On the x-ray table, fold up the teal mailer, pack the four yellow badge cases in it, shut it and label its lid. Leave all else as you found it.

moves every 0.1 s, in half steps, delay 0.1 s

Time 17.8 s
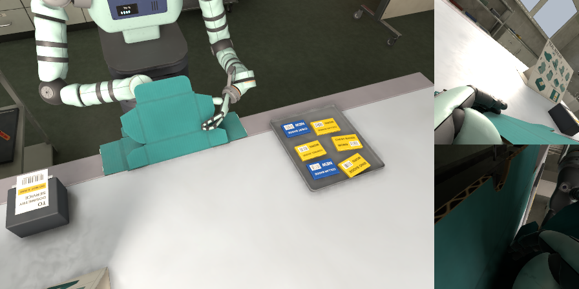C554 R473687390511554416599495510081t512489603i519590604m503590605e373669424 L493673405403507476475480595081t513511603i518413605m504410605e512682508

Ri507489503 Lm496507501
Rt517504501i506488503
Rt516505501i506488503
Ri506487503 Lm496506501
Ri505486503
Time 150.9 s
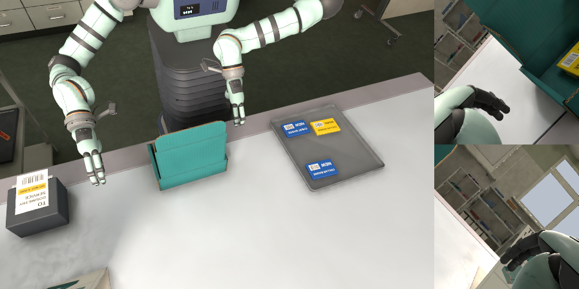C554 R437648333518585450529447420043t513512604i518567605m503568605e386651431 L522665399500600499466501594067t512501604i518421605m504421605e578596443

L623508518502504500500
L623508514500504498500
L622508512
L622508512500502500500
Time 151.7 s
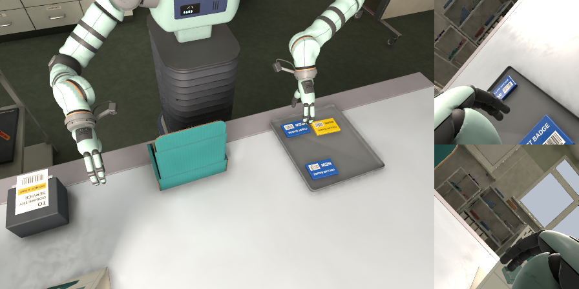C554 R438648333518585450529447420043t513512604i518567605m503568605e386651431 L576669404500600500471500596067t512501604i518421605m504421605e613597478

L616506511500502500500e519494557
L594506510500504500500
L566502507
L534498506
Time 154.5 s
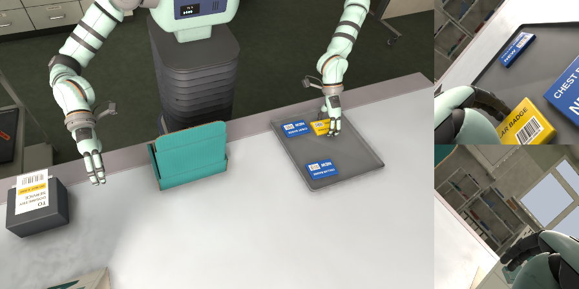C554 R437648333518585450529447420043t513512604i518567605m503568605e386651430 L600686406501600499473501596062t512498604i518425605m504422605e617605489

Li500505500m500505500
Lt500494500i500505500m500505500
Lt500499500i500501500m500505500
Lm500505500
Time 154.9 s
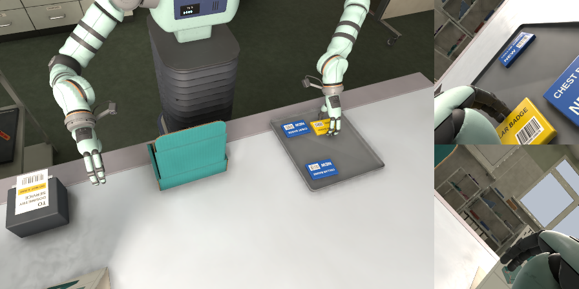C554 R437648333518585450529447420043t513512604i518567605m503568605e386651430 L600686406500600499473501596055t512495604i518429605m504426605e617604489

Lm500505500
Lm500505500
Lm500505500
Lt500495500i500503500m500501500
Lt501489500i500506500m500502500
Lt501484500i499509500m500503500
Lt501484499
L500502502i500510499m500505499
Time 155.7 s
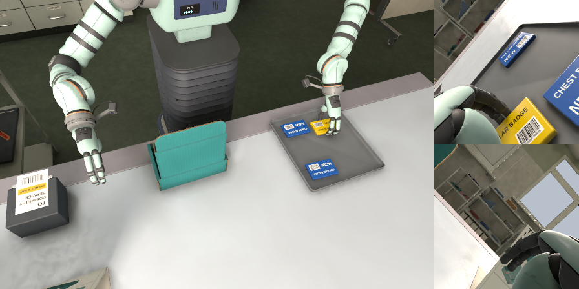C554 R437648333518585450529447420043t513512604i518567605m503568605e386651430 L600686406500600499473501596052t512493604i518430606m503429605e617604489

Lm500506499
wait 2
L500484502
L498466502
L488446501
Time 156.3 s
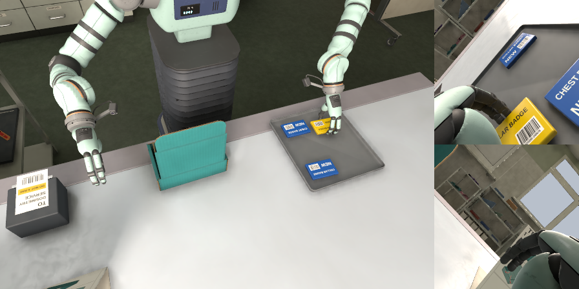C554 R438648333518585450529447420043t513512604i518567605m503568605e386651430 L600684406500600500473500596051t513494604i518430605m503429605e617604489

L468438500e496464496
L432448497500498500500
L398466493
L378476490502496500500
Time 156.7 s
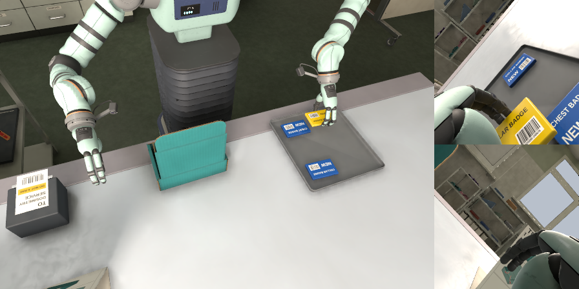C554 R437648333518585450529447420043t513512604i518567605m503568605e386651430 L585673405500600500472501596051t513494604i518430605m503429605e616598485

L370482490
L366484490500496500500e456504412
L366482490e440500405
L368482492500496502500e430500407
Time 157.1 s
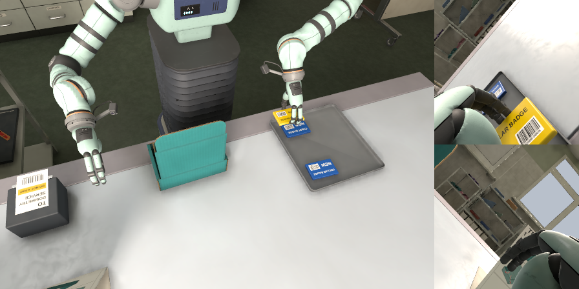C554 R438648333518585450529447420043t513512604i518567605m503568605e386651430 L560670403500600500469500595051t513494604i518430605m503429605e609599471

L368484492e418500408
L368484490500498500500
L368484488500496500500
L373486482
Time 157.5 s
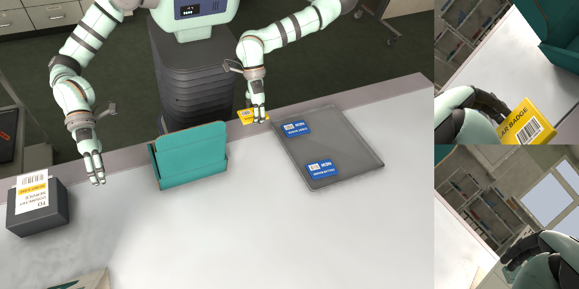C554 R437648333518585450529447420043t513512604i518567605m503568605e386651431 L531667400500600500467500594051t513494604i518430605m503430605e591598451

L377488474
L381492466
L386496459498500502500
L400498449
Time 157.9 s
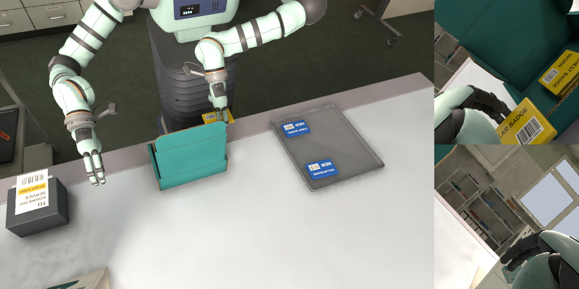C554 R437648333518585450529447420043t513512604i518567605m503568605e386651431 L503665393501600501466499594051t513494604i518430605m503430605e566598438

L419502438
L443508425
L466510418
L481508429
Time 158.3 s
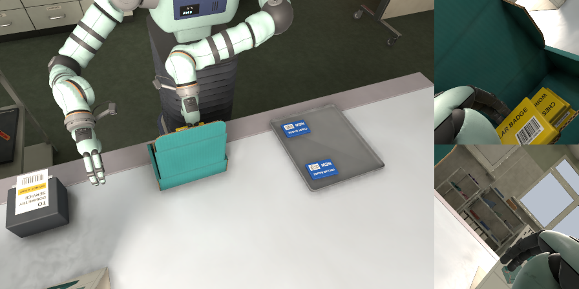C554 R437648333518585450529447420043t513512604i518567605m503568605e386651430 L486667378500600501465499594051t513494604i518430605m503430605e545604434

L488506447
L497502472
hold
hold
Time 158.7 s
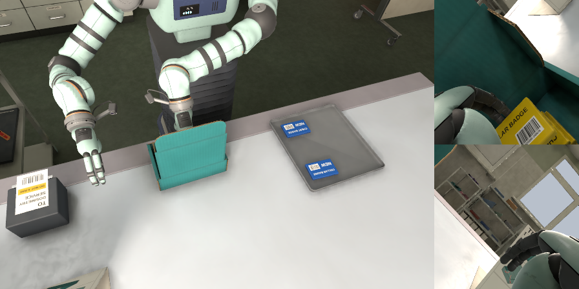C554 R437648333518585450529447420043t513512604i518567605m503568605e386651430 L483668369500600501466500594051t513494604i518430605m503430605e535609435

hold
hold
hold
L504496502
L506496504
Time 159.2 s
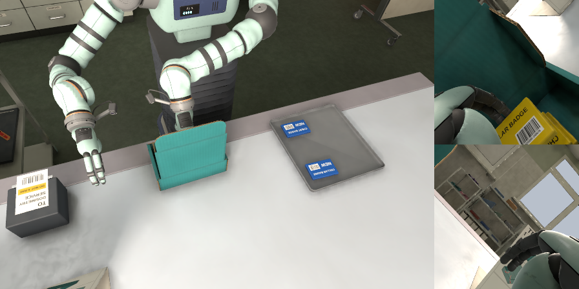C554 R437648333518585450529447420043t513512604i518567605m503568605e386651430 L484668368500600500466500594051t513494604i518430605m503430605e535609435

hold
hold
L502496502
hold
L500506502
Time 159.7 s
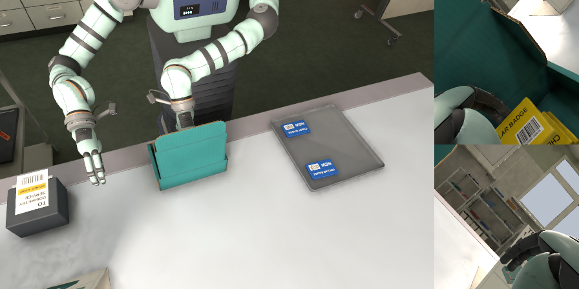C554 R437648333518585450529447420043t513512604i518567605m503568605e386651430 L484668368500600500466500594051t513494604i518430605m503430605e536609435

L500522504
L500536504
L500542504
L502534504
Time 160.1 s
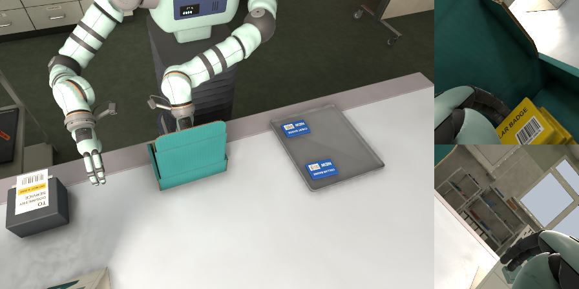C554 R437648333518585450529447420043t513512604i518567605m503568605e386651430 L484675368500600500466500594051t513494604i518430605m503430605e534612436

L502522504
L502510502500500498500t500492500i499505500m500502500
Lt500499500i500501500m500501500
Lt500501500i500499500m500499500
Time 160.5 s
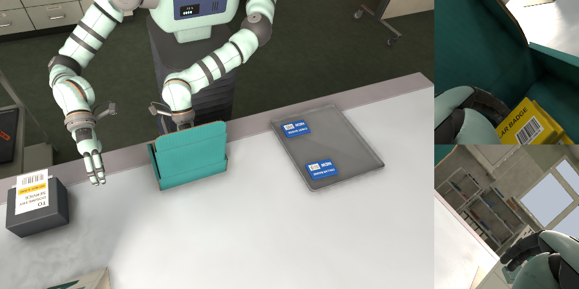C554 R437648333518585450529447420043t513512604i518567605m503568605e386651430 L484680368501600500466500594053t512495604i518430605m503429605e533616436

Lt500501500i500498500m500498500
Lt500502500i500498500m500497500
Lt500502500i500497500m500497500
Lt500506500i500493500m500494500
Lt500504500
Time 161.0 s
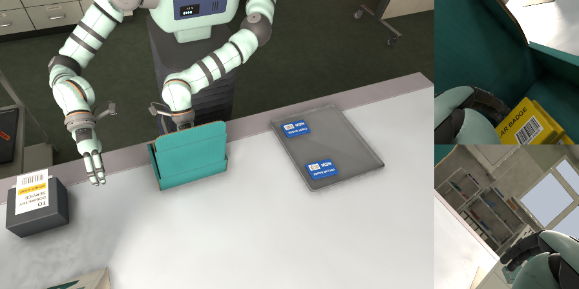C554 R437648333518585450529447420043t513512604i518567605m503568605e386651430 L484680368501600500466500594058t512497604i518427605m503426605e533616436

Lm500496500
hold
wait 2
L500474506e500482498
L499450512
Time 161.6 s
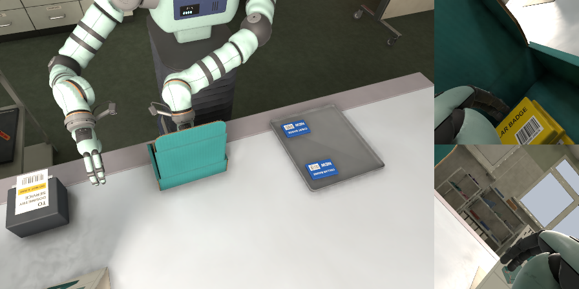C554 R437648333518585450529447420043t513512604i518567605m503568605e386651430 L484680368501600500466500594067t512501604i518421605m503421605e533616436

L505436528
L514436551
L532454578
L554474597
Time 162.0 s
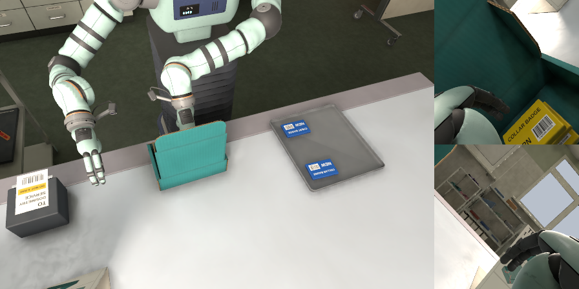C554 R437648333518585450529447420043t513512604i518567605m503568605e386651430 L485668374501600499466501594067t512501604i518421605m503421605e540607435

L582488588e596464509
L605494571502498500500
L610496553502498504500
L602500539502496510500t500501500i500498500m500498500
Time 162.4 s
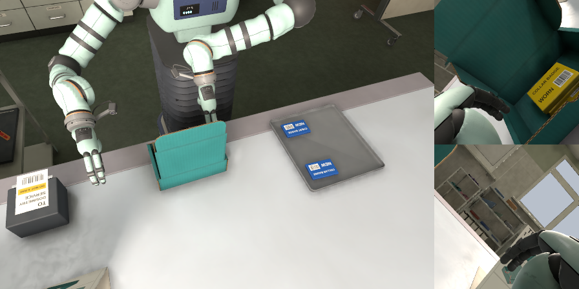C554 R437648333518585450529447420043t513512604i518567605m503568605e386651431 L501665392500600499466501594067t512501604i518421605m503421605e562599437

L577504518497492524500
L550506496494488538500t500501500
L531506479492486548500
L519508471490486552500
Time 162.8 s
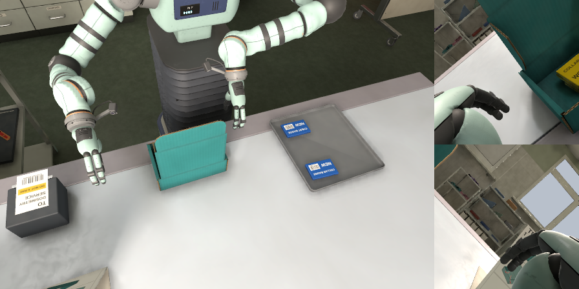C554 R437648333518585450529447420043t513512604i518567605m503568605e386651431 L518666395477597495460496591070t512502604i518419605m503419605e588605448

L515510469487484553500
L513512469487484555500
L513512469487484557500
L513512469487482557500
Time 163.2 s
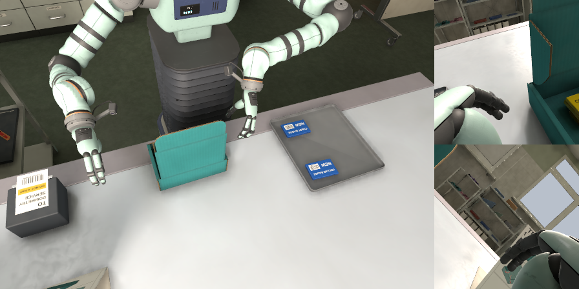C554 R437648333518585450529447420043t513512604i518567605m503568605e386651431 L520668388446583484454486588070t512502604i518419605m503419605e595615455

L512512467487482557500e512572539
L510514466487484557500
L508514468487484557500
R504494502 L508514468487482557500
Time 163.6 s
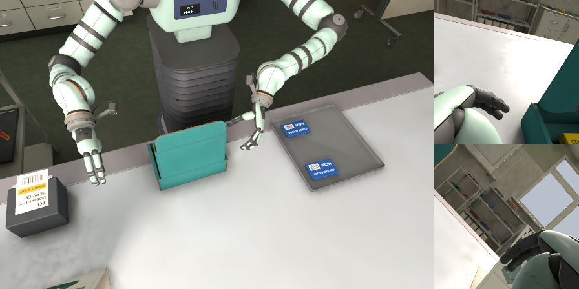C554 R437648333518585450529447420043t513512604i518567605m503568605e386651431 L522670380419551470452473583070t512502604i518419605m503419605e598631463

R514480501 L508514468487482557500
R530462499502500502500 L504514468487484553500
R548440498504500502500 L489512471488488541500
R562424497506500502500 L473508477491490528500
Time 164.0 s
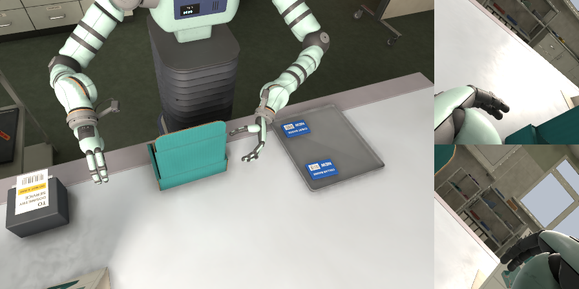C554 R441644332518585451529448420043t513512604i518567605m503568605e388650428 L523672372410512457456460581070t512502604i518419605m503419605e592651471

R566416495506498502500 L455504480493494512500
R564418497504498502500 L445502483494498502500
R552432498504500500500 L452500490494498498500
R538452500504500500500 L466498494
